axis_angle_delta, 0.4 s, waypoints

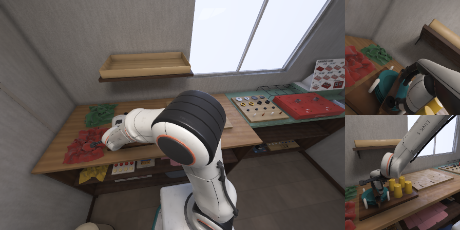R 540 403 975, 34 5 -94, 93 16 34, 48, tips 17 31 177, 34 100 178, 9 100 178, -14 57 94, -31 56 84. Base. Head -8 45. Camera 22 146 1590, 70 -10 -70, -14 -99 0

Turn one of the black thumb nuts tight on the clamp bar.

position: -1.2 -0.3 -0.1; rotation: 0.96 -0.02 0.27 0.9; gripper: 5.6; thumb: 0.7 -0.6 0.1; index: 0.0 0.0 0.0; middle: 0.0 0.0 0.0; ring: 0.0 0.0 0.0; little: 0.1 0.0 0.0
base: 0.0 0.0 0.0
